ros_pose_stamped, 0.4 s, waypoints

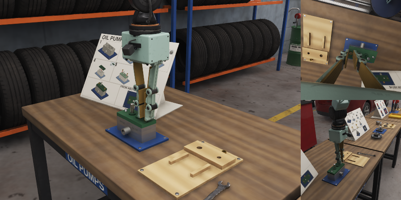R 764 234 104, 0 0 -100, -77 64 0, 18. Base. Camera 873 -644 467, -10 93 -34, 99 11 -1
pose: {position: {x: 0.7642, y: 0.2344, z: 0.1043}, orientation: {x: 0.423, y: -0.906, z: 0.000, w: 0.001}}
gripper: {position: 0.0181}
base: {forward: 0.0000, left: 0.0000, turn_left: 0.000}

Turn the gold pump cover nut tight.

pose: {position: {x: 0.7644, y: 0.2345, z: 0.1060}, orientation: {x: 0.694, y: -0.720, z: 0.001, w: 0.000}}
base: {forward: 0.0000, left: -0.0001, turn_left: 0.000}
